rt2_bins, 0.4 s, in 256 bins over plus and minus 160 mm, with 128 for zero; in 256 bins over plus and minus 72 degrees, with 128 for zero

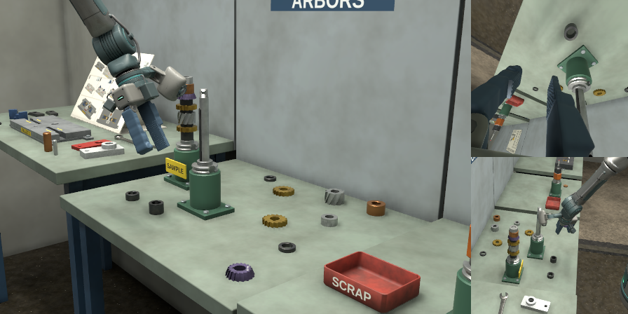R 558 -46 179, 27 -39 -88, 81 58 -1, 49. Base. Camera 144 -1200 473, 45 86 -26, 89 -47 0

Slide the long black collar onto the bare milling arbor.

0 140 155 69 116 121 121 118 128 128 128
